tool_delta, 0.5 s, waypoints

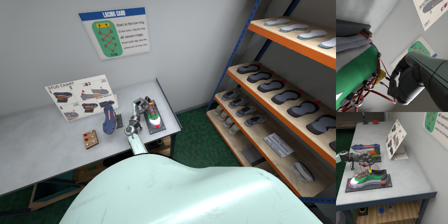R -155 650 576, 74 -14 66, -68 -10 73, 0, tips 20 49 130, 25 64 131, 8 53 84, -13 49 74. Base. Camera 822, 0 81 59, 100 0 0

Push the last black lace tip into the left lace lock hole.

R506500500t503505497i501495497m500500501r500500501 B500500500
